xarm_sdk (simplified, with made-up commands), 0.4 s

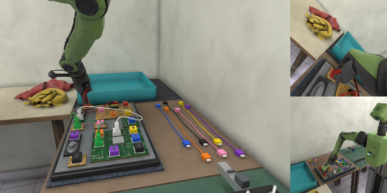R 326 -430 74, 2 -21 -98, 100 0 3, 6, tips 16 32 124, 15 62 125, 7 45 62, -10 43 56. Base. Camera -524 -492 359, 92 -23 -32, -24 -97 -1
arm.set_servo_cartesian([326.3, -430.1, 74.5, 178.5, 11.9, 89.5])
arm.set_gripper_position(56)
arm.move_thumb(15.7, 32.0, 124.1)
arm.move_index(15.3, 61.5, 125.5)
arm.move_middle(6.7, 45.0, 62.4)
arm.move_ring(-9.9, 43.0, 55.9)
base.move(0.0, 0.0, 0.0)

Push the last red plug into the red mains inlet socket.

arm.set_servo_cartesian([329.8, -434.9, 74.1, 178.3, 11.3, 89.5])
arm.set_gripper_position(0)
arm.move_thumb(16.7, 50.0, 118.1)
arm.move_index(18.4, 43.3, 118.8)
arm.move_middle(6.7, 45.0, 62.3)
arm.move_ring(-9.9, 43.1, 55.9)
